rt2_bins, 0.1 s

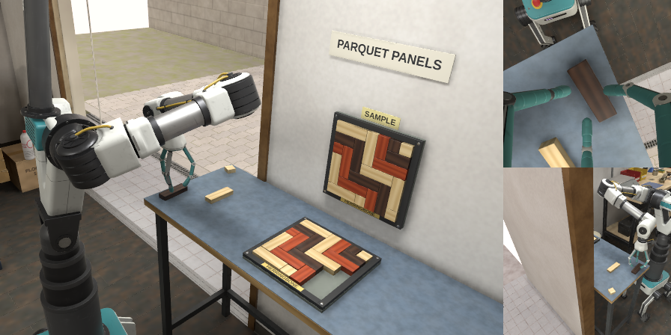R 409 86 43, 0 0 -100, 72 69 0, 53, tips 0 -33 199, 29 17 200, -29 16 199. Base. Camera -162 -1114 797, 53 71 -46, 81 -58 5

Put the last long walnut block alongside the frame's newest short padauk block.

0 128 128 128 128 128 128 178 128 128 128 128 128 128 128 128 128 128 128 128
